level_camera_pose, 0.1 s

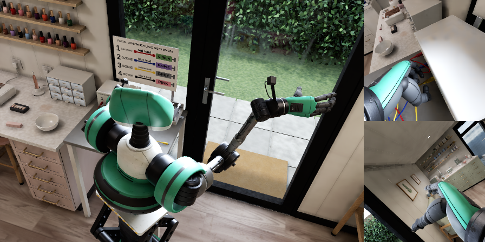R 505 589 881, 67 5 74, 73 -22 -65, 96, tips 15 -12 123, 21 106 124, 4 106 125, -13 107 122, -28 104 102. L -340 1234 1559, 24 94 24, 94 -17 -30, 12, tips 17 -28 107, 17 -67 108, 7 -43 74, -10 -40 65, -21 -39 58. Base. Camera 1294, 4 65 76, 100 -6 0
R626647470567505574573478435096t500500500i500500500m500500500r500500500l500500500 L415808640524594524594483470012t500500500i500500500m500500500r500500500l500500500 B500500500

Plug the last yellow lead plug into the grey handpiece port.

L422804632528593522589484456012i500501500l500500501
